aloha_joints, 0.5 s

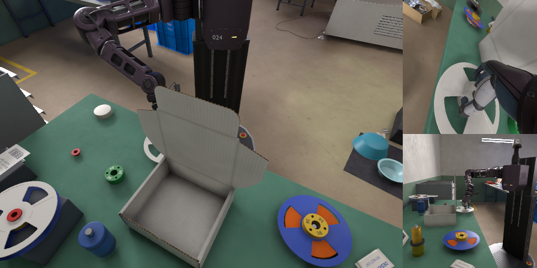R joints 90 65 -120 122 -137 35 -131, 433 -179 36, 0 0 -100, 84 54 0, 32, tips 13 9 92, 13 70 92, 5 37 63, -8 34 55, -18 32 50. Torso joints 617. Base. Camera 937 -85 617, -67 -1 -74, 0 100 -1
[1.565, 1.135, -2.094, 2.137, -2.400, 0.614, -2.294, 0.40, 0.013, 0.009, 0.092, 0.013, 0.070, 0.092, 0.005, 0.037, 0.063, -0.008, 0.034, 0.055, -0.018, 0.032, 0.050, 0.617, 0.000, 0.000, 0.000]

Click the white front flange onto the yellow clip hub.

[1.524, 1.125, -2.086, 2.117, -2.443, 0.599, -2.270, 0.39, 0.013, 0.011, 0.091, 0.013, 0.068, 0.092, 0.005, 0.037, 0.063, -0.008, 0.034, 0.055, -0.018, 0.032, 0.050, 0.617, 0.000, 0.000, 0.000]
